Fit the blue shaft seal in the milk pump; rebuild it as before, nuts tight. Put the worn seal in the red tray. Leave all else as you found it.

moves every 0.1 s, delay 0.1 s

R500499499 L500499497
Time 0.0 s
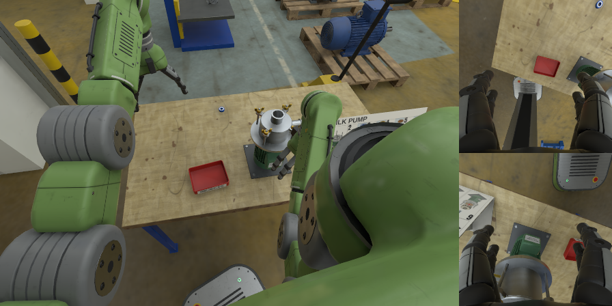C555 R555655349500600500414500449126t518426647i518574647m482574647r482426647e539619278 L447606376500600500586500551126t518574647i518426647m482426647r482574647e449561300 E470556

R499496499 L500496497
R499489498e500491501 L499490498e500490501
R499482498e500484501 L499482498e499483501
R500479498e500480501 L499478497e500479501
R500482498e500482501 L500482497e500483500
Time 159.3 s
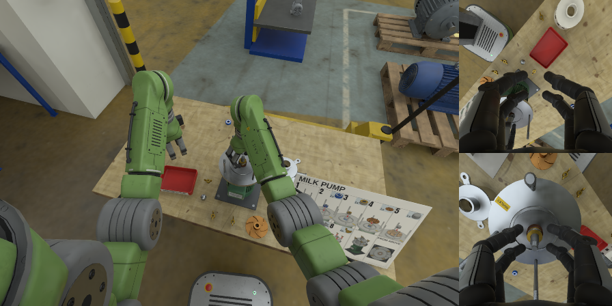C556 R512670361500600500412500452036t518474647i518526647m482526647r482475646e535618288 L454647356500600500451500587024t518520646i518480647m482480647r482520647e453605281 E506556

R500502498
hold
hold
hold
hold
R502500500
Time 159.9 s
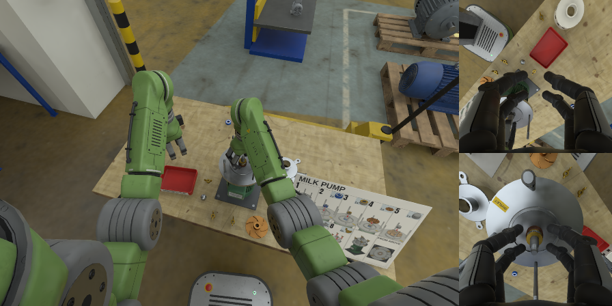C556 R512671361500600500412500452036t518474647i518526647m482526647r482475646e536619288 L454647356500600500451500587024t518520646i518480647m482480647r482520647e453605282 E506556

hold
hold
hold
Rt500505500i500495500m500495500r500504500 Lt500501501i500499500m500499500r500502500
hold
Rt500505500i500495500m500495500r500504500
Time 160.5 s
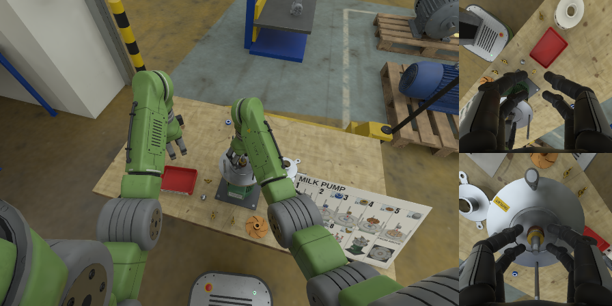C556 R512671361500600500412500452035t518475647i518525647m482525647r482475646e536619288 L454647356500600500451500587025t518521646i518480647m482480647r482520647e453605281 E506556

Rt500505500i500495500m500495500r500504500 Li500499500m500499500
Rt500505500i500495500m500495500r500504500
Rt500505500i500495500m500495500r500504500
Rt500505500i500495500m500495500r500504500
Rt500505500i500495500m500495500r500504500
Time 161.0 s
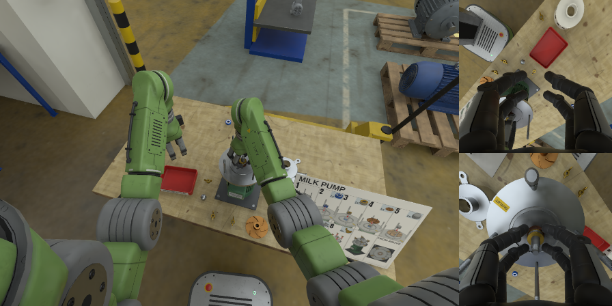C556 R512671361500600500412500452018t518483647i518517647m482517647r482482646e536619288 L454647356500600500451500587027t518521647i518479647m482479647r482522647e453605281 E506556

Rt500505500i500495500m500494500r500504500
Rt500505500i500495500m500494500r500504500
Rt500505500i500495500m500494500r500504500
Rt500505500i500495500m500494500r500504501
Rt500505500i500495500m500494500r500504501
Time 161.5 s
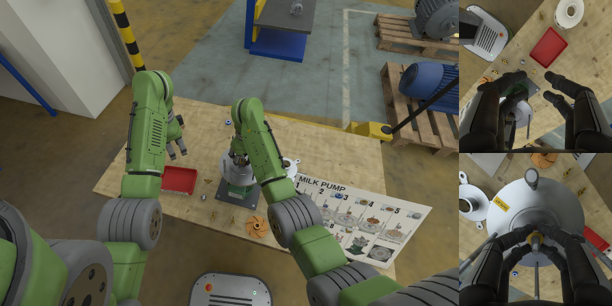C556 R512671361500600500412500452004t518491647i518510647m482510647r482487646e536619288 L454647356500600500451500587027t518521647i518479647m482479647r482522647e453605281 E506556

Ri500500499m500495499r500505500
Rt500502499i500497499m500496498r500503499
Rt500505497i500492496m500491495r500507496
Rt500509496i500486495m500486494r500512495
hold
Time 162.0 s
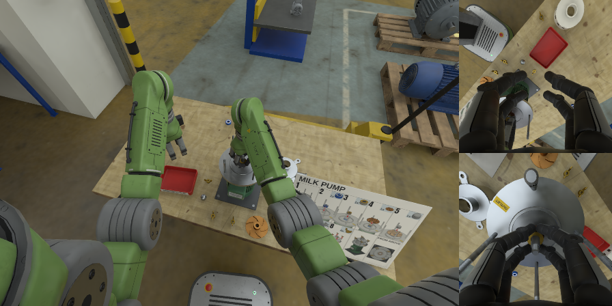C556 R512671361500600500412500452000t519494647i518508647m482507647r482491647e536619288 L454647356500600500451500587027t518521647i518479647m482479647r482522647e453605281 E506556

R501491499
R501476499
R502463498m500493497 L509499499
R503457498i500491496m500494497r500507497 L524499500
R507461497r500506497 L541499502
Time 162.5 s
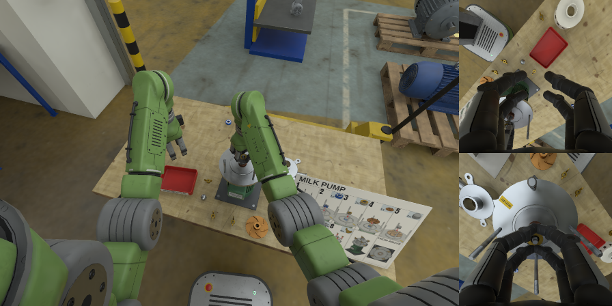C556 R512663361500600500412500452000t520498646i518505646m482500645r482495646e536616288 L455647356500600500451500587027t518521647i518479647m482479647r482522647e453605281 E506556

R515472495t498504498m500495497 L553499503
R527484492 L560500503
R539491489m500494497r500507497 L563500503500501500500
R548494486t499506498i500490496r500508497 L564500503
R556495484m500493497 L565500503
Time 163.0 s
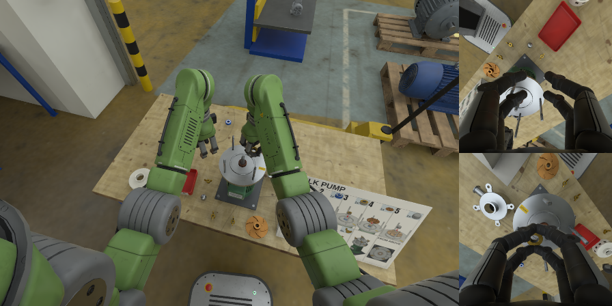C556 R522650358500600501412500452000t520497646i518505646m482500645r482495645e540610286 L481647358499600500452500588027t518521647i518479647m482479647r482522647e463605287 E506556

R560495482t499505498i500491496m500495498r500507498 L560504503
R561495482t499502499i500494497m500498499r500504499 L552510503
R558496483t498501499i500495498m500499500r500503499 L537519502
R553496484i500494498m500498499e516488487 L521531500
R544496486t499502499r500504498 L507538499
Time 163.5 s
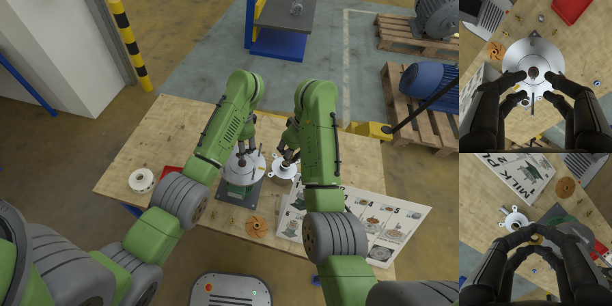C556 R552648350499600501412500452000t520498646i518505647m482501646r482494646e551610276 L509652361499600499452500588027t518521647i518478647m482478647r482522647e475607295 E506556

R534496489i500493497m500496498r500505498 L500538499
R522498492 L498534499
R510499496m500497498 L498526500
R502499499 L498520500
R500499500500500499500 L498515500
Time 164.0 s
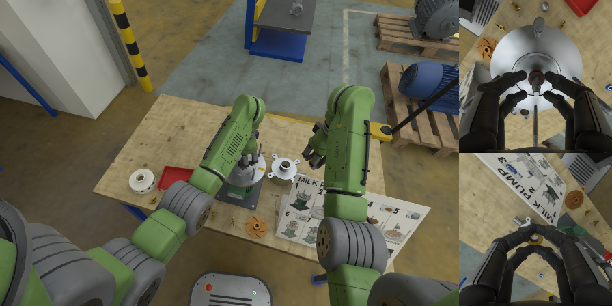C556 R568648346499600500412500452000t520497646i518504647m482501646r482494646e556608273 L512671361499600499452500588027t518521647i518478647m482478647r482522647e475616294 E506556

R499499499t499503498 L499509499
Rm500496498 L499503499
Rt499504498
Rt499505498i500491496m500494497r500507497
hold
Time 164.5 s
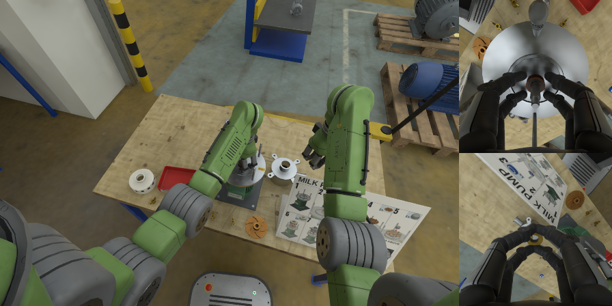C556 R568648346500600500412500452000t520497646i518504647m482501645r482494646e556607273 L511675361500600500452500588027t518521647i518478647m482478647r482522647e475618293 E506556

hold
Rt498503498i500492496m500496498r500505497
R498499499r500505498 L498499499
Rt499504498r500506497
Rt499506497i500489495m500493496r500509496
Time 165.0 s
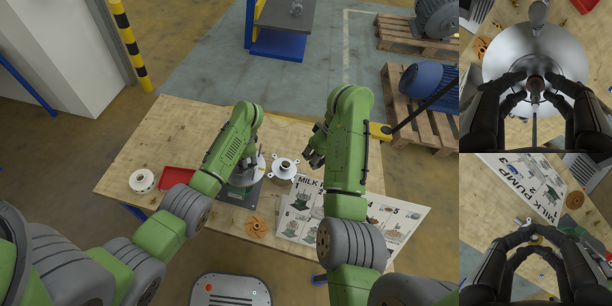C556 R568648346500600500412500452000t520497646i518505647m482501645r482495646e555607273 L511675361500600500452500588027t518521647i518478647m482478647r482522647e475618293 E506556

hold
hold
Rm500493497 Lt500494500i500506500m500506500r500494500
Li500511500m500511500r500489500
Lt500494500i500507500
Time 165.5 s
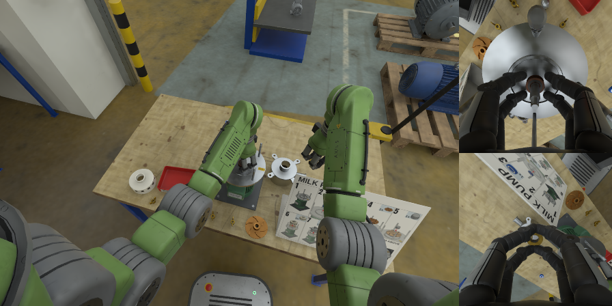C556 R568648346500600500412500452000t520497646i518505647m482501645r482495646e555607273 L511675361500600500452500588025t518520647i518479647m482479647r482521647e475618293 E506556

Lt500494500i500506500m500505500r500494500
Lt500497499i500503499m500502499r500497499
Lt500495497i500508496m500507496r500493496
Lt500494497i500511495m500510495r500490495
hold
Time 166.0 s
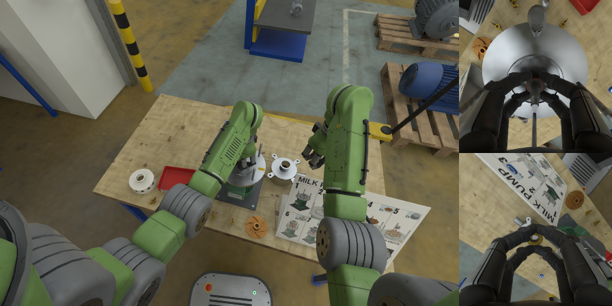C556 R568648346500600500412500452000t520497646i518505647m482501645r482495646e555607273 L511675361500600500452500588009t518513646i518487647m482488646r482513647e475618293 E506556

Ri500489495 L499490499t500495498r500492497
L499474499
L499458499
L499446499t500494498i500509497m500509497r500491497
Rr500508497 L494445499t500493497i500511496m500511496r500489496
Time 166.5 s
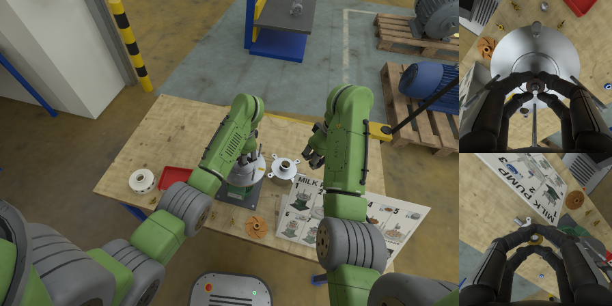C556 R568648346500600500412500452000t520498645i518505647m482501645r482495646e555607273 L511666361500600500452500588005t519511645i518489645m482490645r482510645e475615293 E506556

L485453500t499492497i500512495m500512496r500488495
L471470501
Rt499505498i500490495m500494497 L455489502i500512495r500487495
Rr500508496 L444508503
Rm500495497 L440523503
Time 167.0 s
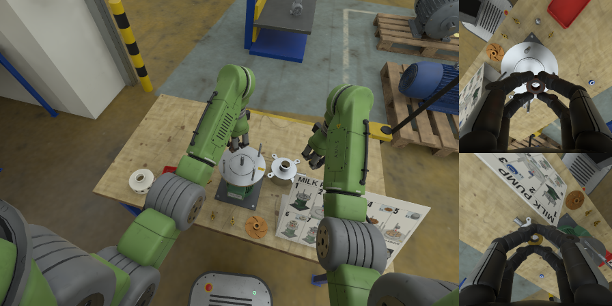C556 R568648346500600500412500452000t520498645i518505647m482501645r482495646e555607273 L500647362500600501452500588004t519510645i518490645m482491646r482510645e470606293 E506556

Rt498504499i500491496m500495498r500507497 L440533504
Rt498504498 L444539503
Rr500506497 L447541503t499493497i500511495m500510495r500489495
R500499499t499502499i500493497m500497499r500504498 L448544502t499492497i500512495m500512495r500488495
Rt499503499i500492497m500496498r500505498 L450545503
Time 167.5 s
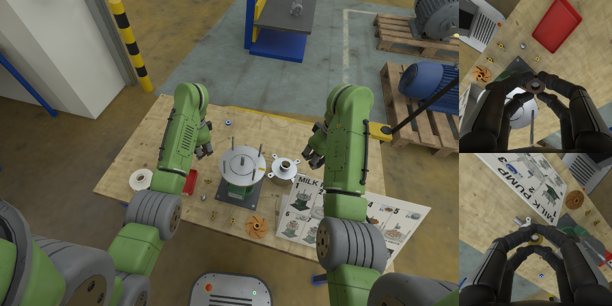C556 R568648346500600500412500452000t520498646i518505647m482501645r482495646e556608273 L471664364500600499452501588004t519510645i518490645m482491646r482510646e459616289 E506556

Rt499504498i500491496r500506497 L452548503
Rt499503499i500493497m500497498r500505498 L456550503
L461554502
Ri500492496 L468555501
Ri500493497 L476555500
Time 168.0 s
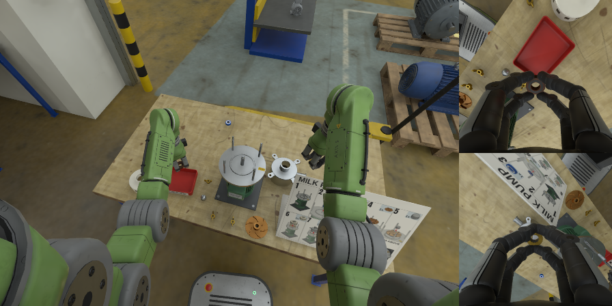C556 R568648346500600500412500452000t520498646i518505647m482500645r482494646e556607273 L447690366500600499452501588004t519510646i518490645m482491646r482510646e450625289 E506556

Ri500494497m500498499r500504498 L485548500
L493539500
L499526500
Ri500493497 L501511499
Rm500497499r500505498
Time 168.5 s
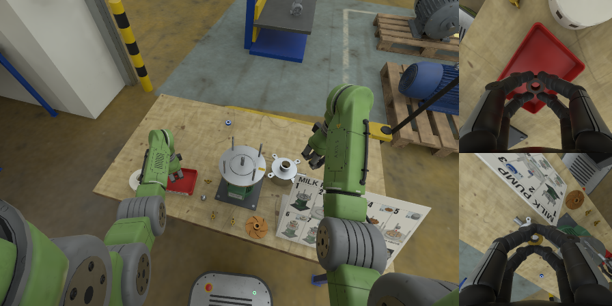C556 R568648346500600500412500452000t520498646i518505647m482501645r482494646e556607272 L439713366500600499452501588004t519510646i518490645m482491646r482510646e448629292 E506556

Lt499494497i501510496m501509496r501490496
Lt499495498i501508497m501507497r501492497
Rm500498499r500504499 Li501508497m501507497r501492497
Rt498502499 Li501508497r501492497
Ri500494497 L501500500i501508497m501508497r501492497
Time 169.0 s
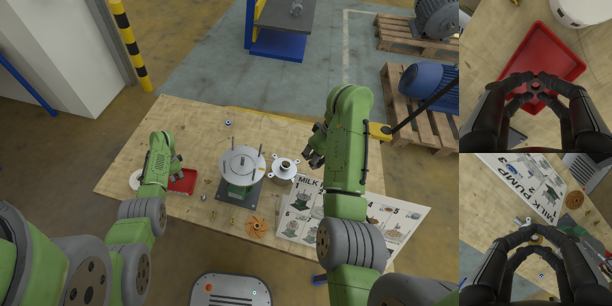C556 R568648346500600500412500452000t520498646i518505647m482500645r482494646e556607273 L439714366500600500452500588005t519511646i518490646m482490646r482510646e448629292 E506556

hold
hold
Ri500493497
Rm500497499r500505498
L500500499e500508500
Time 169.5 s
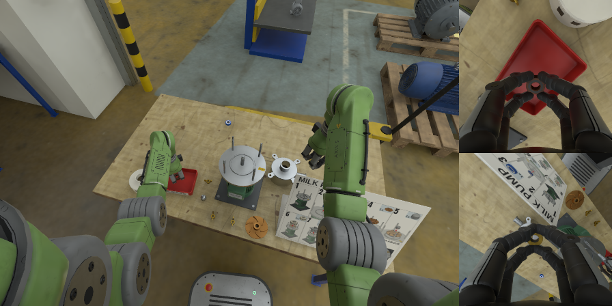C556 R568648346500600500412500452000t520497646i518505647m482501645r482494646e556607273 L440714366500600500452500588005t519511646i518490646m482490646r482510646e448629292 E506556

Rr500504498 L500506499e500508502
Ri500494498m500498499 L500514498
L500517499
L500519499i501509496m501509496r501491496
Rt499502499 L500516499t500493497i501510496m501510496r501489496
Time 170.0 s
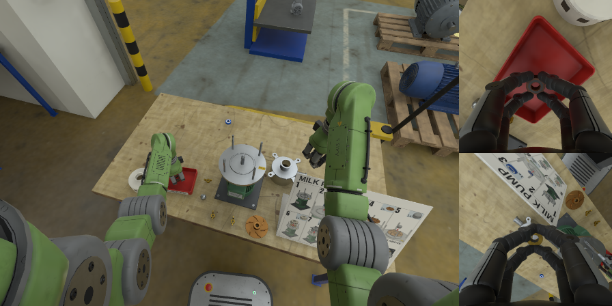C556 R568646346500600500412500452000t520497646i518505647m482501645r482494646e556606273 L440718366500600500452500588005t519511646i518490646m482490646r482510646e448629293 E506556

Rm500499499r500503499 L500512498i501512495m501512495r501488495
L501506498t499492496m501512494r501487494
Rm500498499 Lt499495498i501508497m501507497r501492497
Ri500494497r500504498 L500499499i501508497m501507497r501492497
Li501508497m501507497r501492497
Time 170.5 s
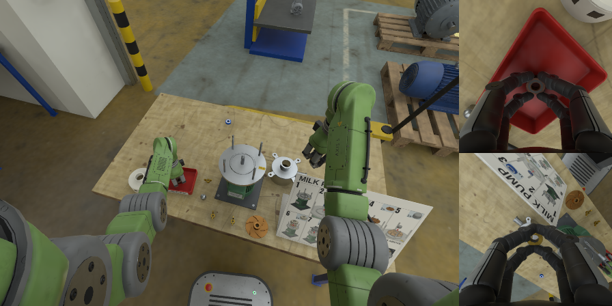C556 R568646346500600500412500452000t520497646i518505647m482501645r482494646e556606273 L440723366500600500452500588004t519510646i518490646m482490646r482510646e447629295 E506556

Li501508497m501508497r501492497
Rt499503498m500497499r500505498
Ri500493497 L500499499500499500500t500497499i500504499m500504499r500496499
Rm500496498 Lt500501500i500501500m500501500r500499500
Rt499504498i500491496m500495497r500507497 Li500499500m500499500r500501500
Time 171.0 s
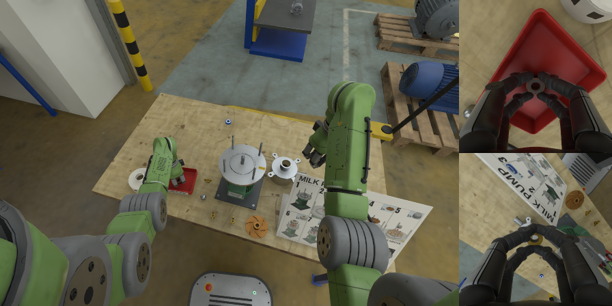C556 R568646346500600500412500452000t520497646i518505647m482501645r482495646e556606273 L440723366500600500451500587005t519511646i518489646m482490646r482510646e447629295 E506556

L500500499t500502500i500499500m500499500r500502500
Rt499505498i500491495m500495497 Lt500502500i500498500m500498500
Ri500490495r500508496 Lt500503500i500497500m500497500r500503500
L500492499t499509500i500490500m500490500r500510500
Rm500494498 L500478499t499510500i500489500m500489500r500512500
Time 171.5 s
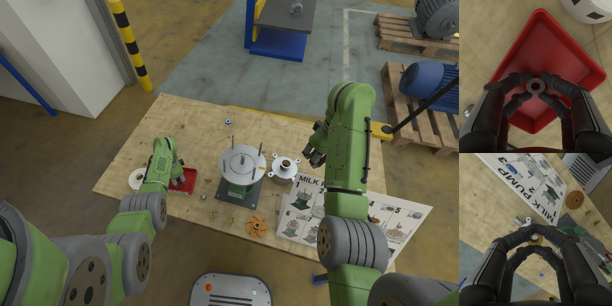C556 R568646346500600500412500452000t520498646i518505647m482501645r482495646e556606273 L440723366500600500451500587012t519514646i518486646m482487646r482513646e447629295 E506556

Rr500508497 L498467499500499500500t500506500i500491500m500491500r500508500
L496464499500497500500i500497500m500497500r500503500
Rt498504498i500491496m500496498r500507497 L488470500500491500500i500501500r500499500
Rt498503498i500492496m500497498r500506497 L477479501499483500500r500499500
L467487503499476500500
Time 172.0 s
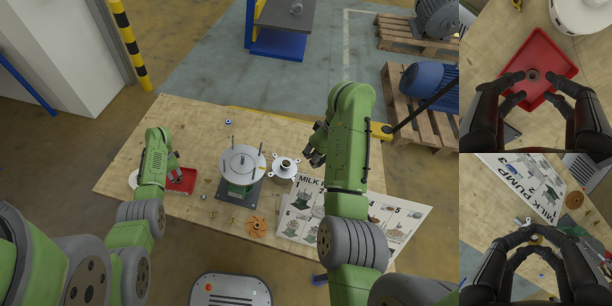C556 R568646346500600500412500452000t520497646i518505647m482500645r482494646e556606273 L436707366500600501444499583028t519522646i518478646m482478646r482522646e447629291 E506556

Rt499505498i500491496m500495498r500507497 L462489504499471500500
Rt499506498i500489495m500493497r500509496 L462490503500471500500
L468491502500475500500
Rt499504498i500492496m500496498r500506497 L478494500500483500500
Rt498503499i500493497m500498499r500505498
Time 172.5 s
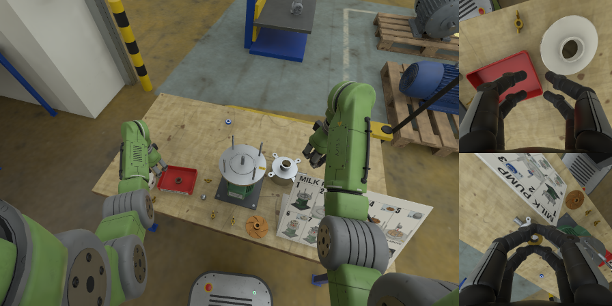C556 R568646346500600500412500452000t520498646i518505647m482500645r482494646e556606273 L418703368500600500412500548027t519522646i518479646m482478646r482522646e440626294 E506556

Rm500497499
Rt498504498i500491496m500496498r500507497 L501498499
Rt499502498i500493497m500498499r500504498
Ri500494497
Rt499504498i500492496m500496498r500506497
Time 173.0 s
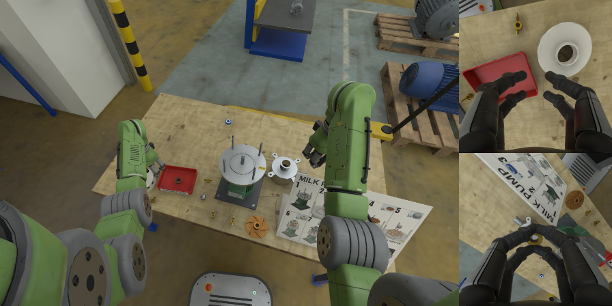C556 R568646346500600500412500452000t520497646i518505647m482500645r482494646e556606273 L417702368500600500411500545027t519522646i518479646m482478646r482522646e439626295 E506556

Rt499506498i500489495m500493497r500509496
R501499498
Ri500490496m500495497r500508497
Rt498503499i500493497m500498499r500506498
Rt498502499i500494497m500499499r500504498
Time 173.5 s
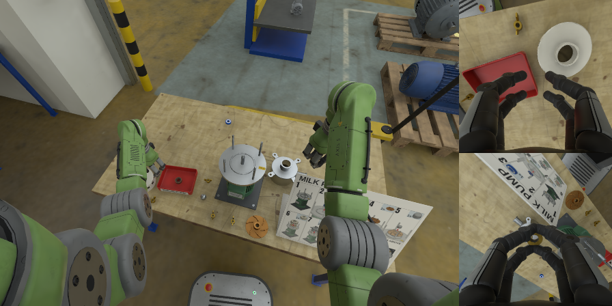C556 R568646346500600500412500452000t520498646i518505647m482500645r482494646e556606273 L417702368500600500411500545027t519522646i518479646m482478646r482522646e439626295 E506556

hold
B501500499
Rt499503498i500492497m500497499r500506498 B505502494
Rt499504498i500491496m500496498 B512504483
Rr500507497 B521507470
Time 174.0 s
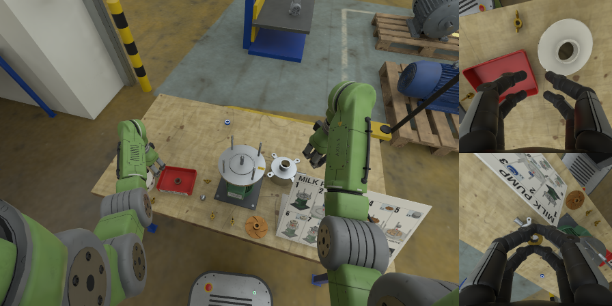C555 R568646346500600500412500452000t520497646i518505647m482500645r482494646e556606274 L417702368500600500411500545027t519522646i518479646m482478646r482522646e439626295 E506556

Rr500506497 B531510458
Ri500492496 B539512449
L500502503 B545514440
Ri500491496m500495498r500507497 B550515433
B553515428
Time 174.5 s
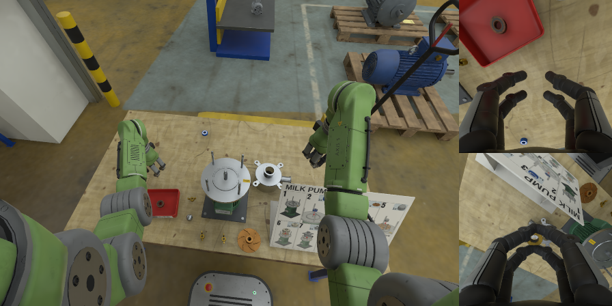C556 R568646346500600500412500452000t520498646i518505647m482500645r482494646e556606272 L417702368500600500411500546027t519522646i518479646m482478646r482522646e438626291 E506556

B555515426
Ri500492496m500496498 B555515426
Rr500507497 B553515429
B549514434
Ri500491496 B544513440
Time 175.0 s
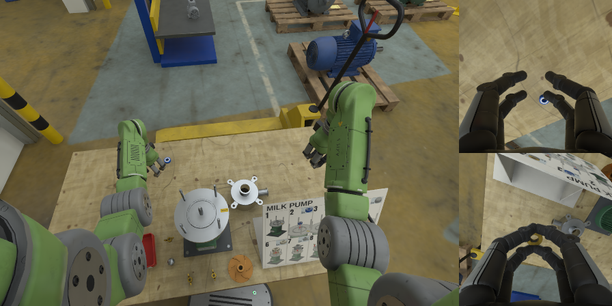C556 R568646346500600500412500452000t520497646i518505647m482500645r482494646e556606271 L417703367500600499411500546027t519522646i518479646m482478646r482522646e438626290 E506556

Rr500508497 B538511449
B530509460
Rr500507497 B521507471
Ri500492497m500496499 B511504483
Rr500506497
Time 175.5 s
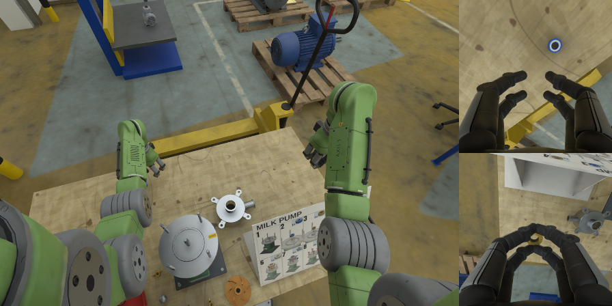C556 R568646345500600500412500452000t520497646i518505647m482500645r482494647e556606270 L417703366500600499411500546027t519522646i518479646m482478646r482522646e439626292 E506556

Rm500497499
Rt498503499i500494497m500498499r500506498
Rm500499499
Rr500505498
hold
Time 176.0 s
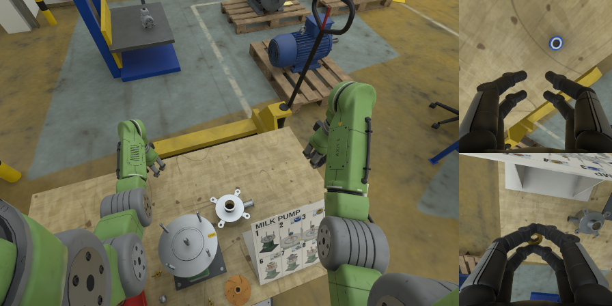C555 R568646346500600500412500452000t520497646i518505647m482500645r482494647e556606274 L417702368500600500411500545027t519522646i518479646m482478646r482522646e439626296 E506556

hold
hold
hold
hold
L487503491e496509496
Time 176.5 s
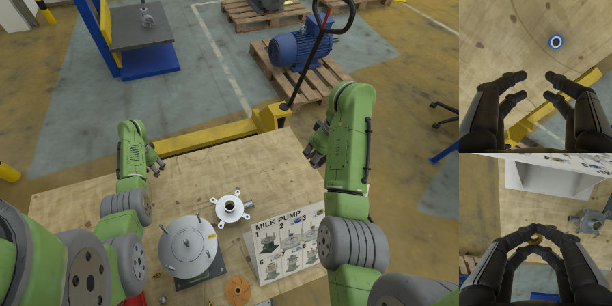C556 R568646346500600500412500452000t520498646i518505647m482500645r482494647e556606273 L417702368500600500411500545027t519522646i518479646m482478646r482522646e439626295 E506556

L473508484500499500500e491511492
L464513478e487509490
L462514479501499500500e487503492
L472520483
L485521490
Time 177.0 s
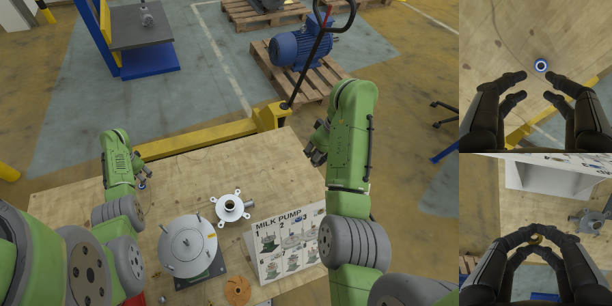C556 R568644346500600500412500452000t520498646i518505647m482500645r482494647e556605273 L402707359501600500410500544027t519522646i518479646m482478646r482522646e434628291 E506556

L494514495
hold
hold
hold
hold
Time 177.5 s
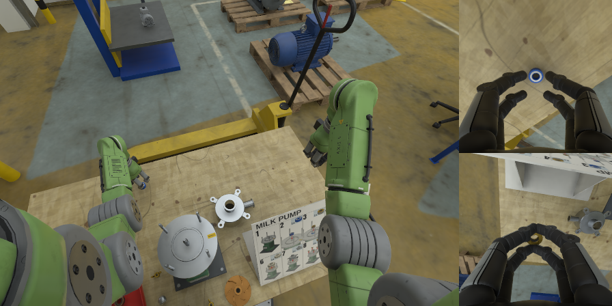C556 R568644346500600500412500452000t520498646i518505647m482500645r482494647e556605273 L399712358500600500410500544027t519522646i518479646m482478646r482522646e432628290 E506556

hold
L500506499
L500513499
L500518499
L500517500
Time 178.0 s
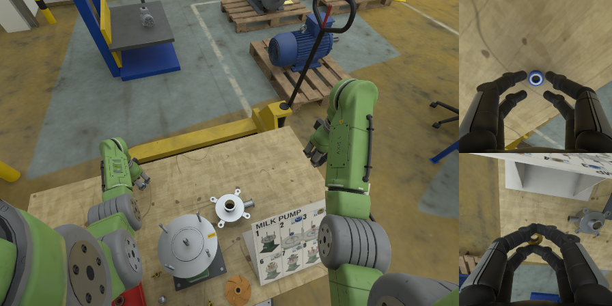C556 R568644346500600500412500452000t520498646i518505647m482500645r482494647e556605273 L399715358500600500410500544027t519522646i518479646m482478646r482522646e432628292 E506556

L500515499
L501511499
hold
L501500499
hold
